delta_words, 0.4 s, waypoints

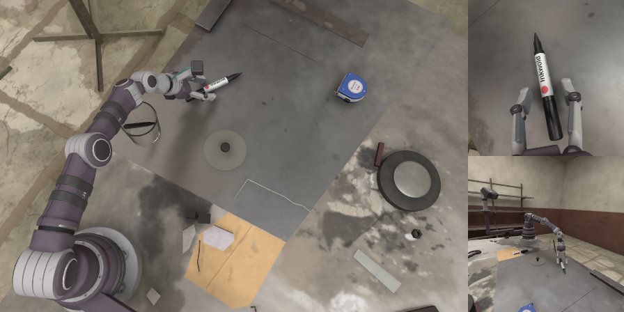R -38 779 411, 60 73 33, 48 0 -87, 40. Camera 801, 4 95 30, 100 -4 0

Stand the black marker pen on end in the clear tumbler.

R right 0 close 40
